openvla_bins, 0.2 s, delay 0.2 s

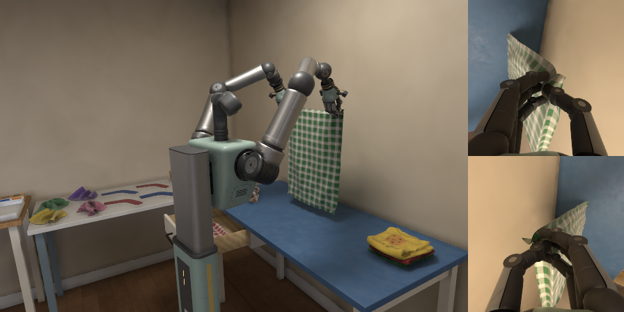R 512 -216 1521, 45 74 50, -67 65 -36, 0, tips 0 0 141, 23 -3 142, 0 14 149, -23 -5 141. L 326 -259 1772, 49 75 45, 64 -65 40, 0, tips 0 4 142, 23 -4 144, 0 -13 147, -23 -2 143. Base. Camera 1559, -5 -98 -21

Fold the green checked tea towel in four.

128 128 128 128 128 128 0 128 128 128 128 128 128 128 128 128 128 128 128 128 128 128 128 128 128 0 128 128 128 128 128 128 128 128 128 128 128 128 128 128 128
